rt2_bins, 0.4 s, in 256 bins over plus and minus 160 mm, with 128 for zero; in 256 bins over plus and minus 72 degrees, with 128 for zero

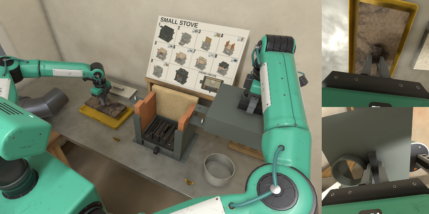R 613 -418 1131, 0 0 -100, -100 -8 0, 16. L 609 324 825, -1 1 -100, 100 2 -1, 18. Camera 38 -425 1581, 63 40 -67, 53 -85 -1

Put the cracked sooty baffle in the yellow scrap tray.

0 128 128 128 128 128 128 255 128 128 101 128 128 128 255
